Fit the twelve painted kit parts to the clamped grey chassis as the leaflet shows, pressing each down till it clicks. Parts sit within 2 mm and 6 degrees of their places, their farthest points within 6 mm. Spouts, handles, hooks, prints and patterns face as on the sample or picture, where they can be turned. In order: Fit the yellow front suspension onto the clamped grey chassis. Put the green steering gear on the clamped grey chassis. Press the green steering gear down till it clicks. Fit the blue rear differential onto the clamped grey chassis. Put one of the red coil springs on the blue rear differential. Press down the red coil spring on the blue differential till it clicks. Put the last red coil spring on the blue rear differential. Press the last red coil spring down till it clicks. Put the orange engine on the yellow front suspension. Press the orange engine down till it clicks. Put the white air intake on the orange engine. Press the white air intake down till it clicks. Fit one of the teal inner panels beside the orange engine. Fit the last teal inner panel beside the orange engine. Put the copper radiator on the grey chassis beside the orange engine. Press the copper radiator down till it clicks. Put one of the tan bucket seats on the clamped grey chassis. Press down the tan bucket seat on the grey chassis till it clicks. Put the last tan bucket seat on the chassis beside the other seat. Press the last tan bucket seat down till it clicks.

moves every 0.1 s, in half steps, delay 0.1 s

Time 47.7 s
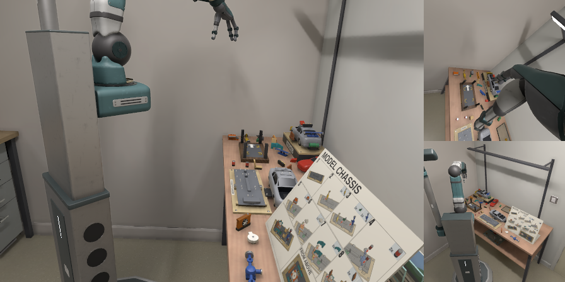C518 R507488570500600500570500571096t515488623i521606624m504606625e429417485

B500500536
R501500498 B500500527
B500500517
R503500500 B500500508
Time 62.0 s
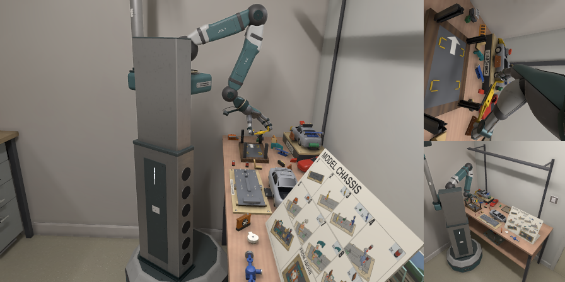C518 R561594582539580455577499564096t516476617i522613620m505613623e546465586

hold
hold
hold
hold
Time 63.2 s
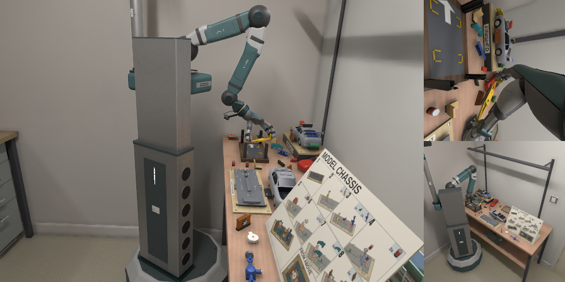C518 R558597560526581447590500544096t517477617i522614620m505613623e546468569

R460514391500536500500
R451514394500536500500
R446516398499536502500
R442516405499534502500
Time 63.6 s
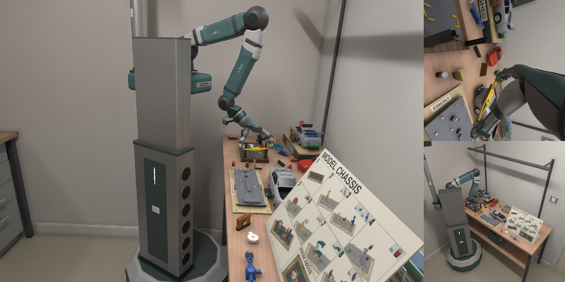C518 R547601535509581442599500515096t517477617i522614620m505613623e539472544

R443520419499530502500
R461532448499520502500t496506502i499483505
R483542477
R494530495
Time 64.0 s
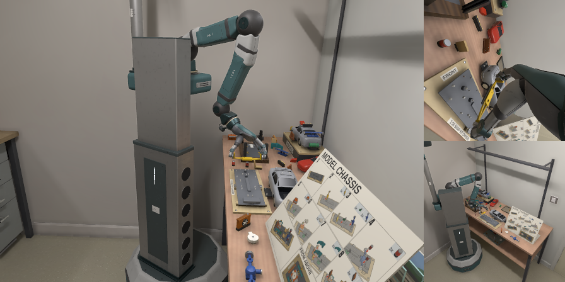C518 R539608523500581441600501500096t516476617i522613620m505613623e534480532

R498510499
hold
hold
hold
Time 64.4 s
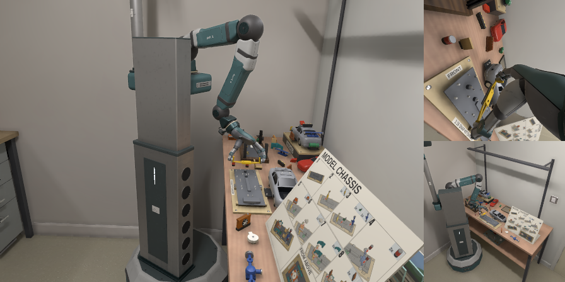C518 R538609523500580441600501500096t516476617i522613620m505613623e534481532

hold
hold
R501516498501502498500
R503534497
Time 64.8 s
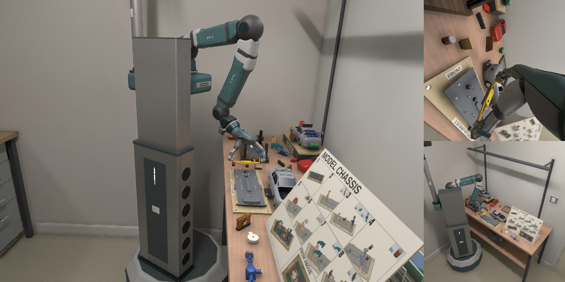C518 R539610523500581441600500500096t516476617i522613620m505613623e534482531

R503542497
R503542500
R502534501
R500526500
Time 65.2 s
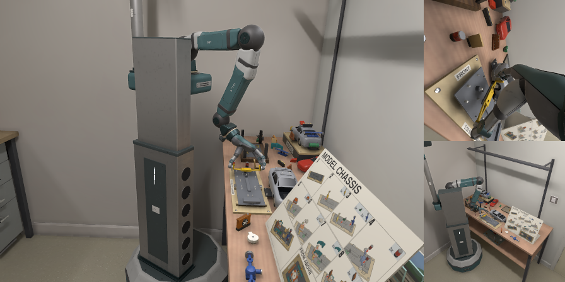C518 R539618522499581441600500500096t516476617i522613620m505613623e535490531

R500514500
R500506500
R500504500
R500506500
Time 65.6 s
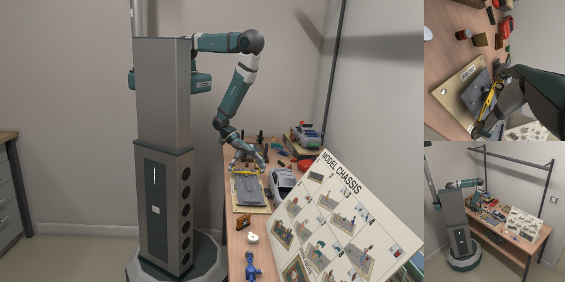C518 R539621522500581441600500500096t515476617i522613620m505613623e536493530

R500510500t499507502i499483505
R500512500
hold
R501510498502500501500
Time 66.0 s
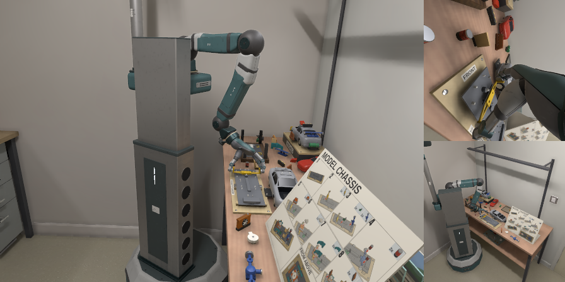C518 R539621522500581441600500500096t513477617i521614620m504613623e536494530

hold
Rt503506502m501486503
hold
hold
R501502498
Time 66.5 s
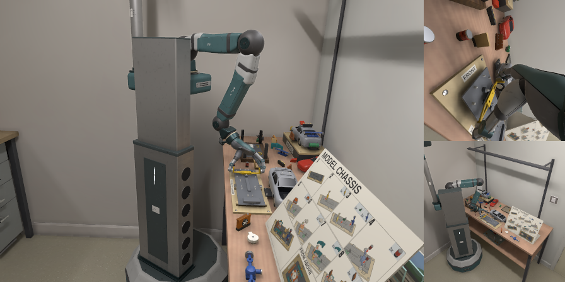C518 R539621523500581441600500499096t514477617i521614620m503613623e536494530

R501496498
R500496497
R498498499
hold
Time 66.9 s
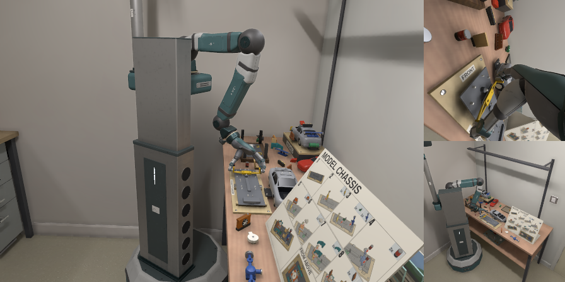C518 R539621522499581441600500499096t518476617i521613620m504613623e536493530

Rt496506502i499482505m501487502
hold
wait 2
R500500500497498500500
R502500501496496502500t496507502i499484505
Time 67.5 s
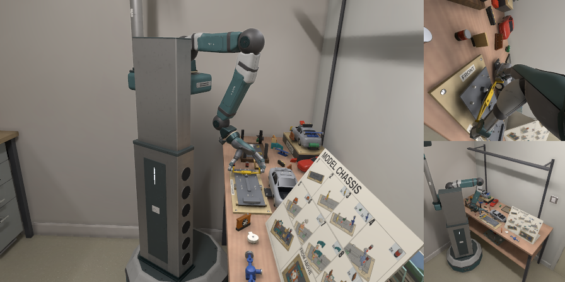C518 R539620522499581441600500499096t518476617i522613620m504612623e536493530

hold
hold
R499504502
R499506502
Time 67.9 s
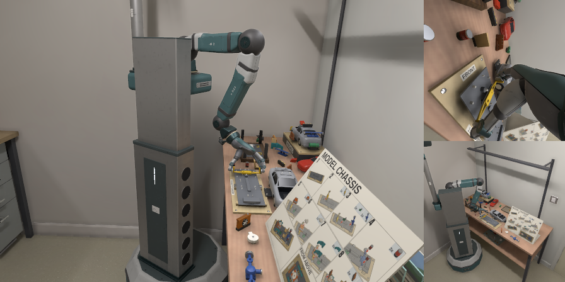C518 R539621522500580440600501501096t517476617i522613620m504613623e536493531

R500508500
R500510500t497506502i500482505m502487502
hold
hold
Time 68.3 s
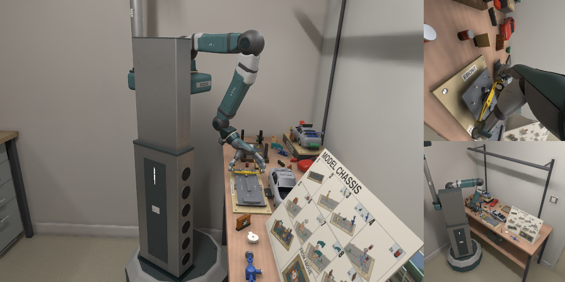C518 R539621523500580440600501501096t514477617i521614620m504613623e536494531

hold
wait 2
R500502500t501506502i499483505m501486503
R500496500
R500496500
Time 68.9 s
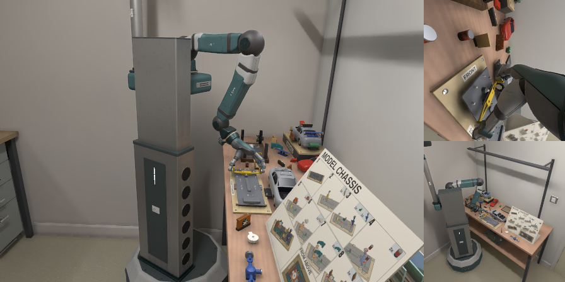C518 R539621523500580440600501501096t514476617i522613620m504613623e536494531

hold
hold
hold
hold
hold
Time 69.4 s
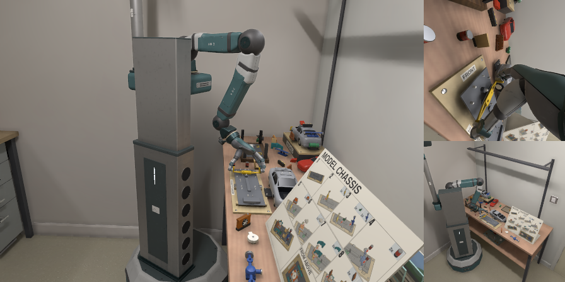C518 R539620523500580440600501501096t517476617i522613620m504613623e536493531

hold
R500500500498500499500
R500500500500502497500
hold
R500502500
R500504500t496507502m501487502
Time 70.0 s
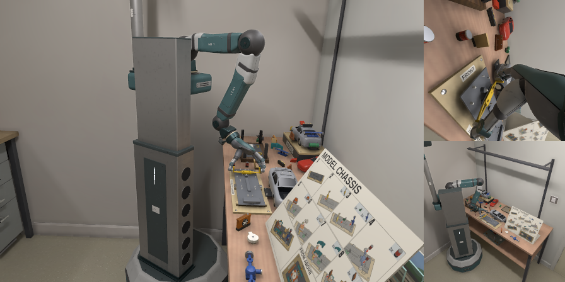C518 R539620523501580440600500501096t517476617i522613620m504613623e536494531

R500506500
R500508500
R500510500
hold
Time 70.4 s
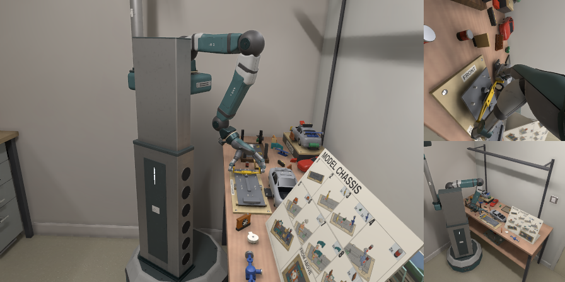C518 R539621523501580440600499501096t515476617i521613620m504613623e536494531

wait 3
Rt501506502
hold
hold
R500502497
R500496497
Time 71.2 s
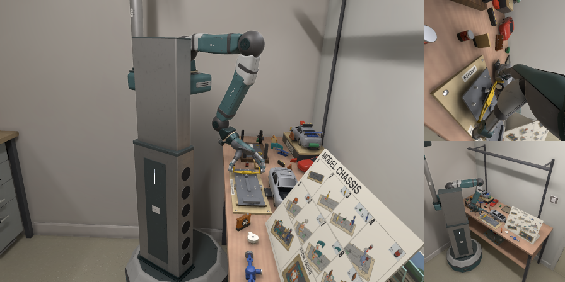C518 R539621523501580440600499501096t515477617i521614620m504613623e536495531

R501496498
R500498500
hold
hold
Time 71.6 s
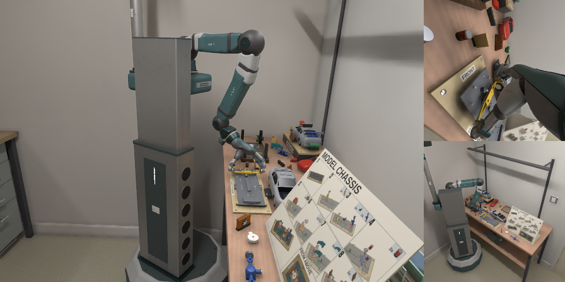C518 R539620523501580440600500501096t517476617i522613620m504613623e536494531

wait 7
R499504502
R499506502t496507502
R500508500
R500510500
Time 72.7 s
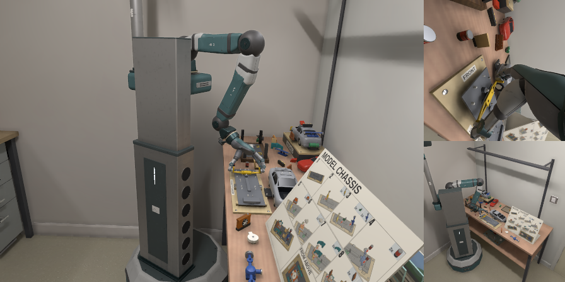C518 R539621523501580440600500501096t516476617i521613620m504613623e536494531

hold
hold
hold
Rt501506502
hold
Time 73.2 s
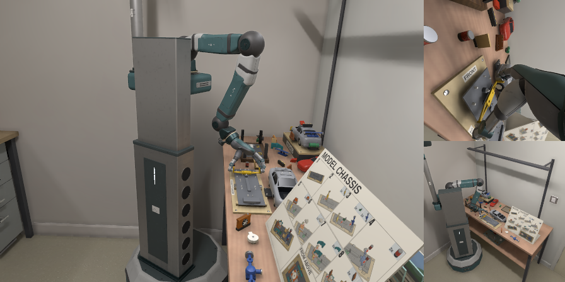C518 R539621523501580440600499501096t513477617i521614620m504613623e536495531

hold
R500502497
R500496497
R500496497
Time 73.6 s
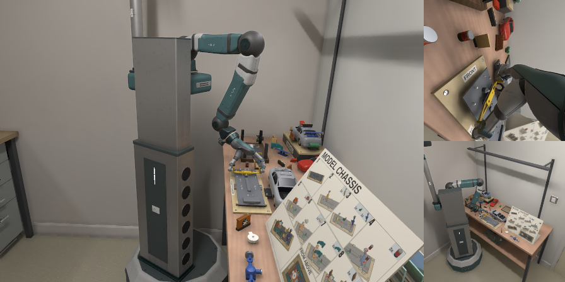C518 R539621523501580440600499501096t515477617i521614620m504613623e536494531

hold
hold
hold
hold
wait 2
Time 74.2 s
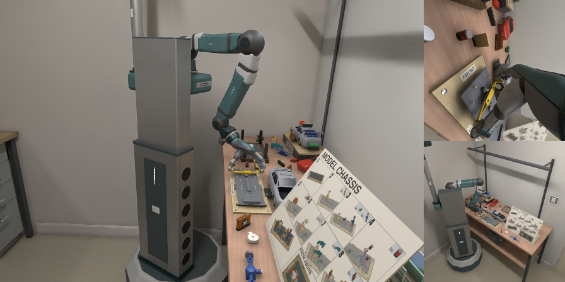C518 R539620522500580440600500500096t517476617i522613620m504613623e536494530

hold
R501500498
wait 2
R500504500
R500506500
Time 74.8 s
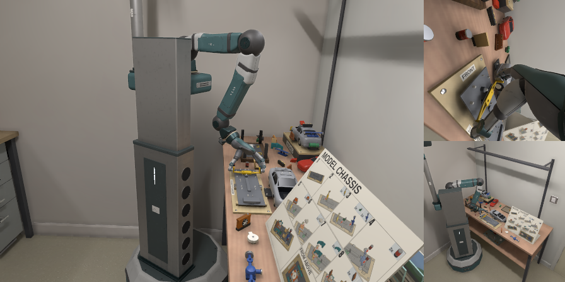C518 R539621522500580440600500500096t517476617i522613620m504613623e536494530

R500508500
R500510500
R500510500
hold
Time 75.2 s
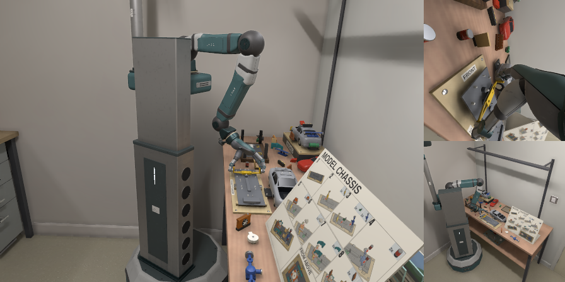C518 R539621523501580440600499500096t514477617i521614620m504613623e536495530

hold
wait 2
R500502497
R500496497
R498496499
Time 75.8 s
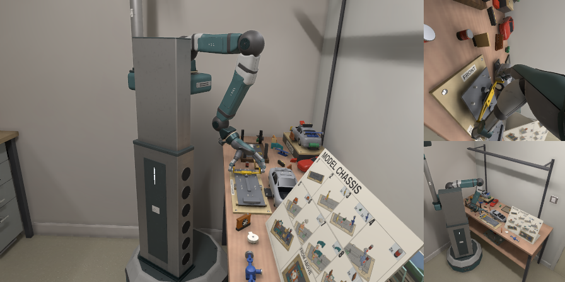C518 R539621522501580440600500500096t516477617i521613620m504613623e536494530

hold
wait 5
R499500502
hold
R499500502
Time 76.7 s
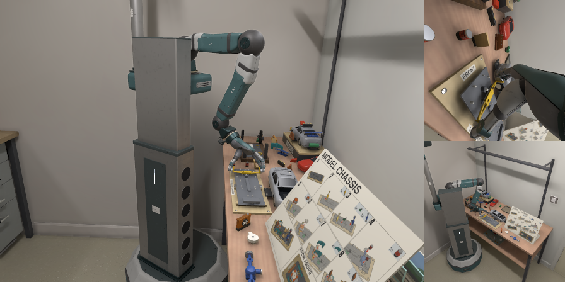C518 R539620522500580440600500500096t517476617i522613620m504613623e536494530

Rt496506502
R499504502
R500506500
R500508500
R500510500
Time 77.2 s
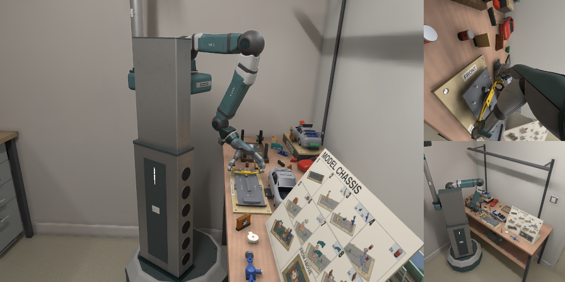C518 R539621523500580440600500500096t515476617i522613620m504613623e536494530

hold
R501508498t501506502
hold
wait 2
R501500498t502506502m500486502
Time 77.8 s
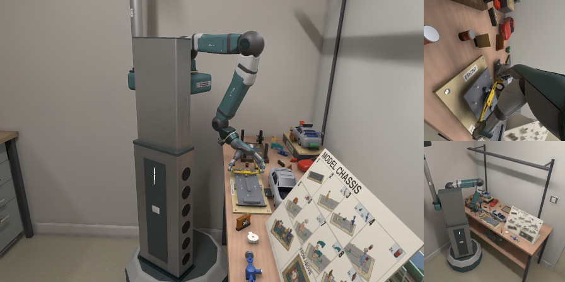C518 R539621523501580440600500501096t513477617i521614620m504613623e536495530

R501496498
R501496498
hold
hold
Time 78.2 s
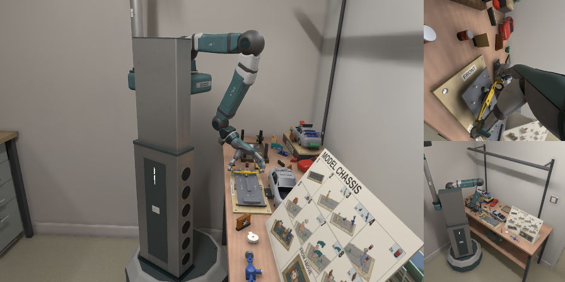C518 R539620523500580440600500500096t518476617i521613620m504613623e536494530

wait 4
R502500501t496507502m501487503
R503500503502498501500
hold
R502502501
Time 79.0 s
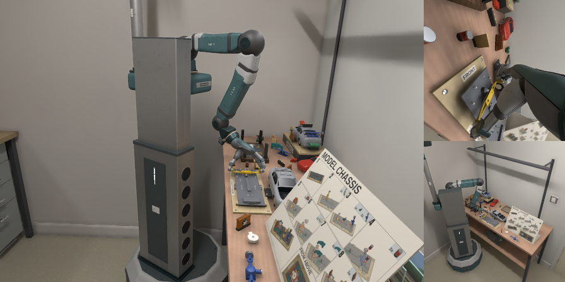C518 R539621523500580440600500501096t517477617i521613620m504613623e536493531

R500504500
R500506500
R500508500
R500510500
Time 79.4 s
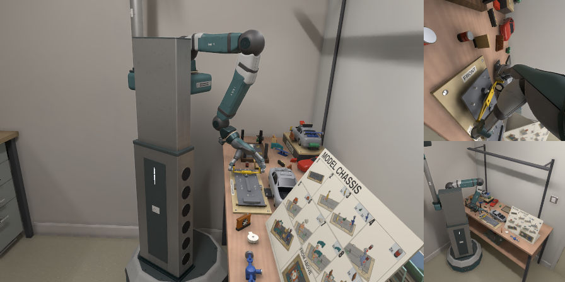C518 R539621523500580440600500501096t516477617i521613620m504613623e536494531

R501510498
hold
hold
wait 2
R500502497
